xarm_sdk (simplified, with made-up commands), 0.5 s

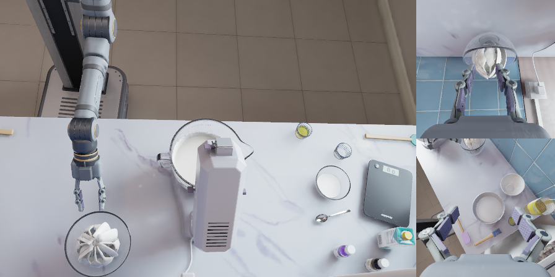R 634 -239 1142, 24 59 -77, 88 -48 -9, 106. L 676 255 952, 70 9 -71, -12 99 0, 44. Camera 910 464 2082, -38 10 -92, -4 99 12
right.set_servo_cartesian([633.6, -239.2, 1142.0, -173.4, -38.8, 57.3])
right.set_gripper_position(850)
left.set_servo_cartesian([675.9, 255.3, 952.2, -179.9, 45.1, -172.9])
left.set_gripper_position(350)

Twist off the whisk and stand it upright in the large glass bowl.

finish()
